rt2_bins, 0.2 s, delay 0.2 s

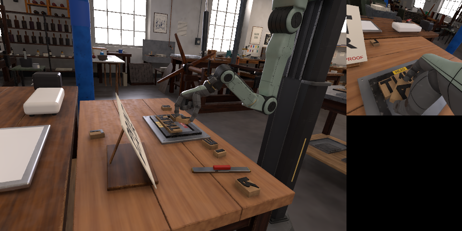R 545 37 85, 28 24 -93, 70 -72 2, 36, tips 19 19 148, 20 95 150, 8 53 76, -13 51 67. Base. Camera 860 877 403, -28 -90 -34, -96 27 8

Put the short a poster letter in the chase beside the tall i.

0 124 112 127 128 128 83 210 128 128 128 128 128 128 128 128 128 128 128 128 128 128 128
